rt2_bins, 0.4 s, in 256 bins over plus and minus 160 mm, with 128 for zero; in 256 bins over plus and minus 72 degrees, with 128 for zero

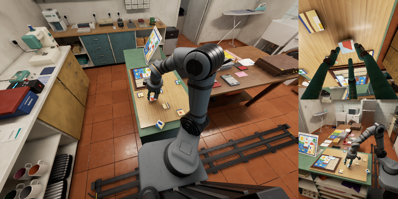R 500 48 54, 24 3 -97, -61 79 -12, 57. Base. Head -10 52. Camera 13 155 647, 60 -11 -79, -18 -98 0

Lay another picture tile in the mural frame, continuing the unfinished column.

0 197 123 142 128 128 126 152 128 128 128 128 128
